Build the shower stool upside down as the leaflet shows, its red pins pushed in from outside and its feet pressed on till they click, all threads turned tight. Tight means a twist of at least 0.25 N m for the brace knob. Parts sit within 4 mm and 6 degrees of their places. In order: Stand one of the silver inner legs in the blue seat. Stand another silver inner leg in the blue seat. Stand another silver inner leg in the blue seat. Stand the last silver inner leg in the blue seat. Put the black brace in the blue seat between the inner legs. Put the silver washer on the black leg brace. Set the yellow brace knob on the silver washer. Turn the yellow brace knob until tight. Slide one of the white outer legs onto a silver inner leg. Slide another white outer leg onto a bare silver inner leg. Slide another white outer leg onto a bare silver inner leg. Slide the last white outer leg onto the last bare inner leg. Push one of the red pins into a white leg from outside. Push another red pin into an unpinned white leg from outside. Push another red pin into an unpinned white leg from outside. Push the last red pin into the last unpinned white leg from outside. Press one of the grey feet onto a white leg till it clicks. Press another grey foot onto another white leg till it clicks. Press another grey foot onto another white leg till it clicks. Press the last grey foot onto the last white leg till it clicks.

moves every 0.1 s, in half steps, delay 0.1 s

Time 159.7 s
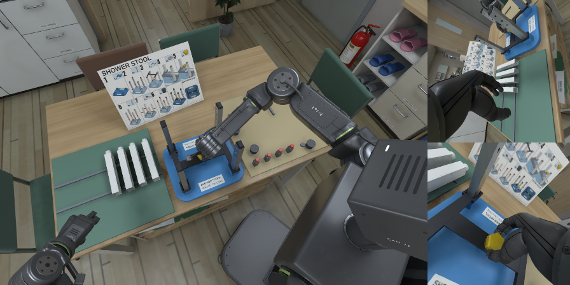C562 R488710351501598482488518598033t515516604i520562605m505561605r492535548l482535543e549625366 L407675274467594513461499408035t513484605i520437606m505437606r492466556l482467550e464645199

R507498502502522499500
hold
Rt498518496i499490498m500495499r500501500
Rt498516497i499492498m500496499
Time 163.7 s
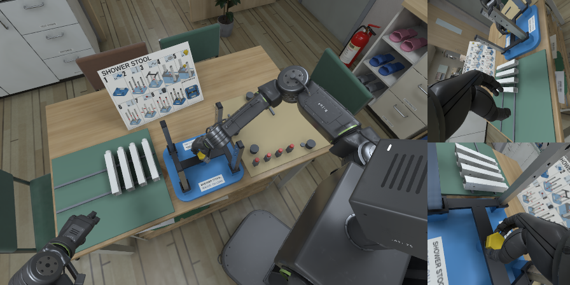C562 R488710351512598487430518569032t515518604i520563605m505562605r492533549l482533544e559633374 L407675273467594513461499408035t513484605i520437606m505437606r492466556l482467550e463646199

R511500504502648499500e409444427
R511498504503614497500e432458439
R510498502502566499500
Rt498519496i499491499m499493499r500501499l500501500
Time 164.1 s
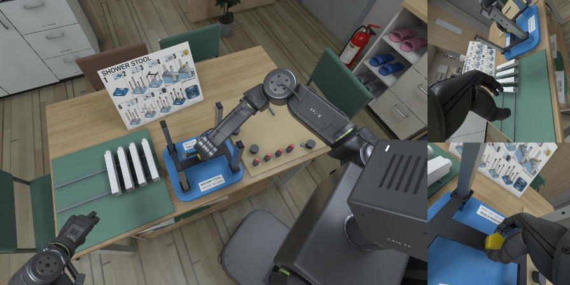C562 R488710351500599483499517599032t515517604i520562605m505561605r492534548l482534543e547625364 L407675273468594513461499408035t513484605i520437606m505437606r492466556l482467550e464646199

hold
hold
R506498501500498500500t498518496i499493499m500495498r499501500
R506498501500496500500t499508498i499497499m500498499
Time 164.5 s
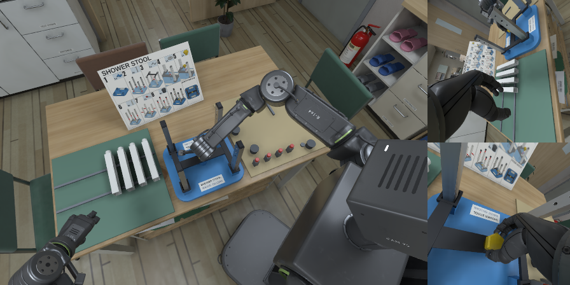C562 R488710351498599483505517598032t515516605i521562605m505561605r492535547l482535543e547625364 L407675274467594513461499408035t513484605i520437606m505437606r492466556l482467550e464646199

R506498501499494498500t500499500i500500499m500501500r500499500
R506498501499484498500t500499500i500501500r501499500
R503498500497446500500t499499500i500502500m500502500
R500498500498400501500t499499500i500503500m500503500e532482526
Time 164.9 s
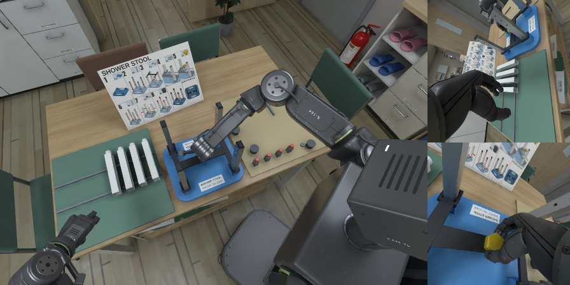C562 R489710351500599483500517599036t516514605i521563605m505562605r492534547l482535543e548624365 L407675274467594513461499408035t513484605i520437606m505437606r492466556l482467550e464646199

R497498497498366501500t499497500i500504500m500504500e554492544
R497498497500354500500t497494499i500506500m500506500r500499502l500498502
R499498496498350501500t496495499i499504500m500505500r499500504l500499502e566512549
R499498496498350501500t497497499r499499504l500499505e560514541
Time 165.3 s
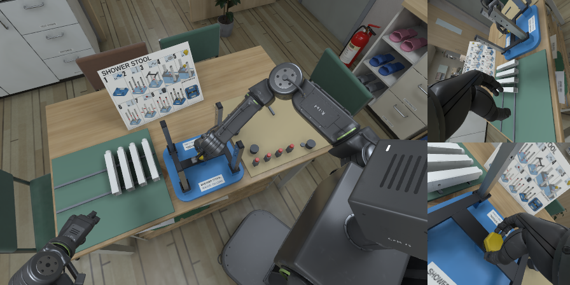C562 R488710351513598488433518572046t515509605i521568605m505567605r492534548l482534544e557623372 L407675274467594513461499408035t513484605i520437606m505437606r492466556l482467550e464646199

R501498494500358503500t499500500l500499503
R502498496498366504500r500501503l500500502
R501498494498372504500r500501503l500500501e523526515
R500496497498374504500t500501500l501500501e524556517
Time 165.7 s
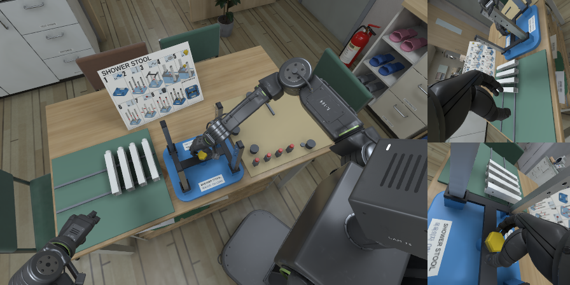C562 R488710351519598499402519508049t513508604i520569605m505569605r492533552l481533547e563624376 L407675274467594513461499408035t513484605i520437606m505437606r492466556l482467550e464646199

R500496497498372504500r500500502l501500501
R503496497497366503500l500500501
R507498496496358501500t500504500i500496500m500496500l500500502
R506498495496352501500t500505500i500495500m500495500e453556468
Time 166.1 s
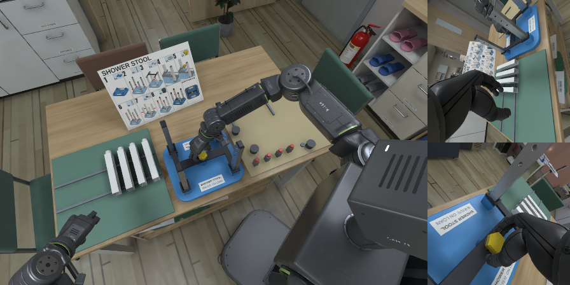C562 R488710351513598514431519430048t513509604i520569605m505569605r492534555l482533549e564637377 L407675274467594512461499408035t513484605i520437606m505437606r492466556l482467550e464647199

R506498495497366503500t500505500i500495500m500495500e447536463
R505500496498412501500t500505500i500495500m501500500
Ri500496500
R503500500500492500500t499500500i500496500m500502500
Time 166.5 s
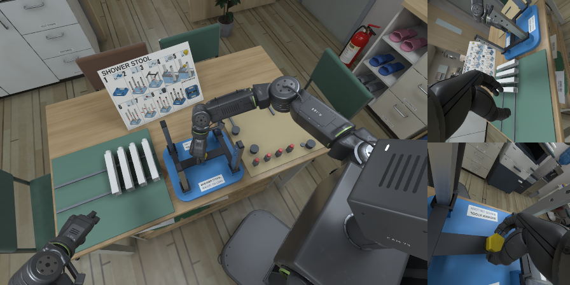C562 R488710350501599517492517402037t513514604i520563605m505565605r492534555l482533550e558642372 L407675274467594513461499408035t513484605i520437606m505437606r492466556l482467550e464646199

R503500500500518500500t500509499m500494499l500500499
R501500502500564500500t501522495i499490498m499487497r500500498l500500498
R498500504502608499500t503534488i498485496m499482494l501500498e541476528
R497500503501636502500i498484496r500500498l501500498
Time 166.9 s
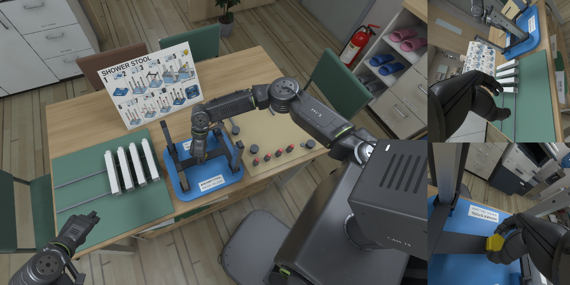C562 R488710350505598517474518405032t512517604i520561605m505562605r492534554l482533549e561641375 L407675274467594513461499408035t513484605i520437606m505437606r492466556l482467550e464646199

R498500504501644502500t505533487i498481495m499482494r500500498l501501498e531436521
R498498504500638503500r500500498
R499500506498632501500r500500498l500500498e504442502
R501500507498632501500t506533487r500500498l500500498e504484502
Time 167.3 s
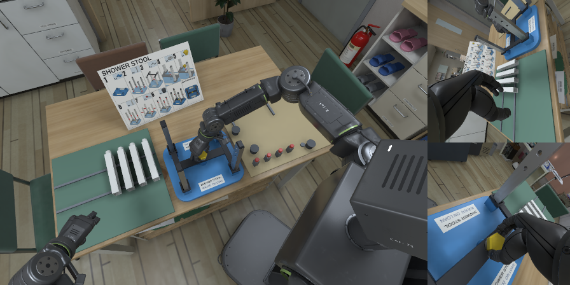C562 R488710350516598509413518455031t511518604i520561605m505562605r492534552l482534547e565630377 L407674273467594513461499408035t513484605i520437606m505437606r492466556l482467550e464646199

R502500509500640500500
R503500513501648502500t510533487i497483495r500500498l500500498
R506500513503652500500
R507500512503654500500t513533487m498480493r500501498l500501498e452514472
